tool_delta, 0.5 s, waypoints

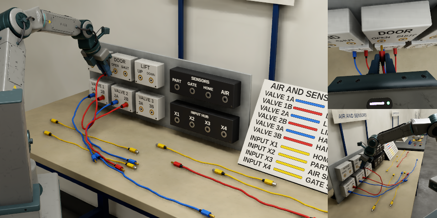R -231 640 2047, 33 86 39, 77 -1 -64, 13. Base. Camera 847, 0 36 93, 100 1 0

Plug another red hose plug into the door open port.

R520501512499500501488 B500500500
